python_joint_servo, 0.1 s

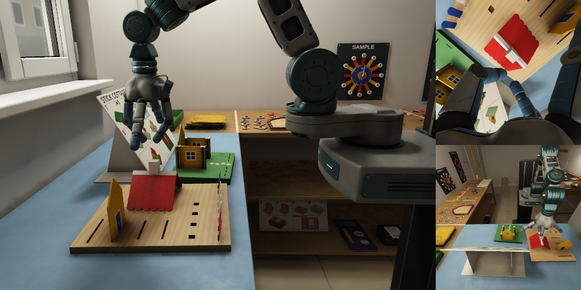R joints -17 19 21 101 1 57 -5, 610 24 177, 1 -1 -100, 100 3 1, 14, tips 0 -17 158, 124 0 138, 0 17 157, -124 0 138. Torso joints 579. Base. Camera 376 774 382, 8 -95 -29, -100 -8 -1
arm.servo_j([-0.290, 0.340, 0.370, 1.771, 0.019, 0.989, -0.091])
arm.gripper.move(0.014)
arm.move_thumb(0.000, -0.017, 0.158)
arm.move_index(0.124, 0.000, 0.138)
arm.move_middle(0.000, 0.017, 0.157)
arm.move_ring(-0.124, 0.000, 0.138)
torso.move(0.579)
base.move(0.000, 0.000, 0.000)

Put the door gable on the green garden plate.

arm.servo_j([-0.350, 0.297, 0.415, 1.713, 0.013, 1.007, 0.002])
arm.move_thumb(0.000, -0.017, 0.157)
arm.move_index(0.123, 0.000, 0.139)
